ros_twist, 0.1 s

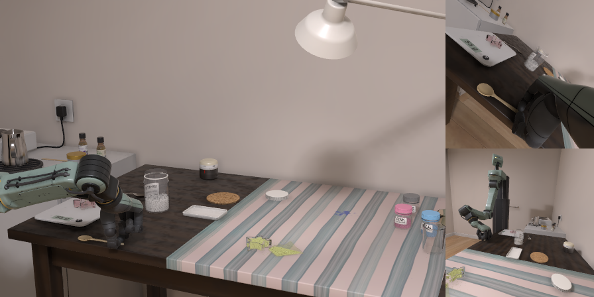R 569 209 -2, 0 6 -100, -9 99 6, 0, tips 22 44 128, 25 65 131, 8 52 81, -14 49 72. Camera 1405 -1003 600, -41 88 -24, 91 41 -1

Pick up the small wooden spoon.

twist: {linear: {x: -0.001, y: -0.001, z: 0.017}, angular: {x: 0.00, y: 0.00, z: 0.00}}
gripper: {position: 0.000}
thumb: {thumb_x: 0.000, thumb_y: 0.000, thumb_z: 0.000}
index: {index_x: 0.000, index_y: 0.000, index_z: 0.000}
middle: {middle_x: 0.000, middle_y: 0.011, middle_z: -0.001}
ring: {ring_x: 0.000, ring_y: 0.000, ring_z: 0.000}
